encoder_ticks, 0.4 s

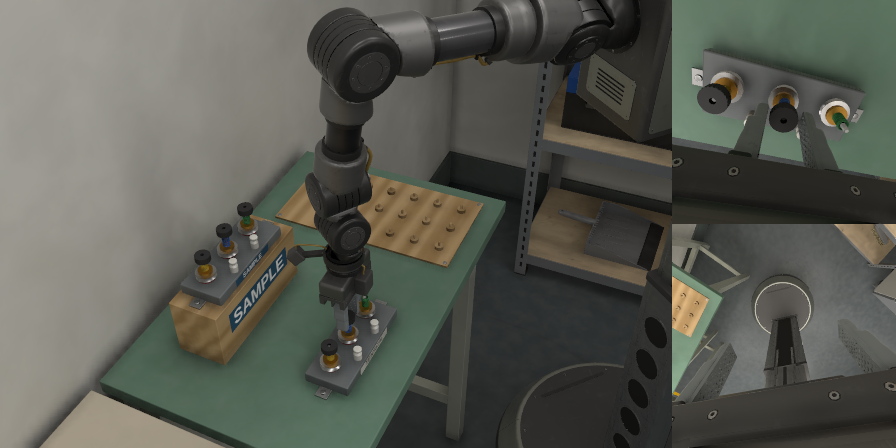R joints 132 15 -83 134 -70 40 -141, 305 -81 478, 0 0 -100, 0 -100 0, 110. L joints 25 105 -110 105 -6 -2 -52, 56 656 75, 0 0 -100, 68 -74 1, 34. Torso joints 897. Base. Camera -889 999 1125, 72 -26 -64, -37 -93 -5
3544,2220,1104,3577,1249,2502,445,110,2335,3239,799,3247,1982,2026,1455,34,897,0,0,2048

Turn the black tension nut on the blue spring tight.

3545,2220,1104,3577,1249,2502,445,110,2385,3244,769,3245,1960,2028,2052,34,897,0,0,2048
